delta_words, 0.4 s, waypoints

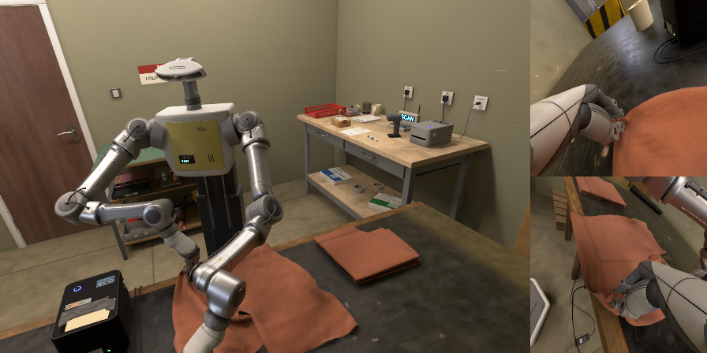R -330 722 832, -12 99 7, 88 14 -45, 0, tips 19 52 132, 27 63 138, 5 58 135, -12 52 132. L -219 750 463, 0 100 0, 68 0 73, 0, tips 19 -53 130, 27 -64 136, 7 -59 134, -11 -55 131. Base. Camera 768, -3 42 91, 100 8 0

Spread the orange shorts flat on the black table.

R right 0t504534479i492468485m501487493r500500500 L left 8 up 20 near 5 tipnear 2 cw 2t503472483i494528487m499512494r500499500 B500500500
